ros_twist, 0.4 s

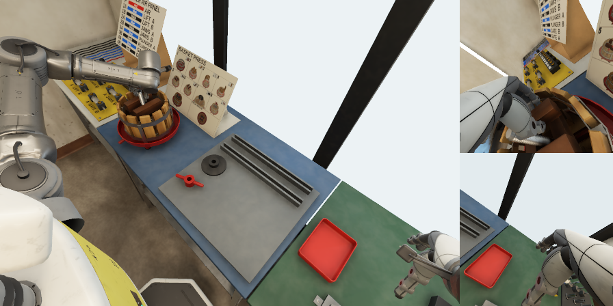R 558 -359 305, 0 0 -100, 100 0 0, 104, tips 9 -10 133, 25 112 135, 7 113 135, -11 113 131. L 521 675 171, -13 6 -99, 9 -99 -7, 26, tips 15 -28 134, 25 -70 135, 7 -70 135, -11 -47 60. Base. Camera 211 -175 782, 47 44 -77, 71 -70 3

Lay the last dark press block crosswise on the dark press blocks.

right_twist: {linear: {x: 0.000, y: 0.000, z: 0.000}, angular: {x: 0.00, y: 0.00, z: 0.00}}
right_gripper: {position: 0.104}
right_thumb: {thumb_x: 0.000, thumb_y: 0.000, thumb_z: 0.000}
right_index: {index_x: 0.000, index_y: 0.000, index_z: 0.000}
right_middle: {middle_x: 0.000, middle_y: 0.000, middle_z: 0.000}
right_ring: {ring_x: 0.000, ring_y: 0.000, ring_z: 0.000}
left_twist: {linear: {x: 0.000, y: 0.000, z: 0.000}, angular: {x: 0.00, y: 0.00, z: 0.00}}
left_gripper: {position: 0.034}
left_thumb: {thumb_x: -0.004, thumb_y: 0.017, thumb_z: 0.001}
left_index: {index_x: 0.000, index_y: -0.019, index_z: 0.001}
left_middle: {middle_x: 0.000, middle_y: -0.019, middle_z: 0.001}
left_ring: {ring_x: 0.000, ring_y: 0.000, ring_z: 0.000}
cmd_vel: {linear: {x: 0.000, y: 0.000}, angular: {z: 0.000}}
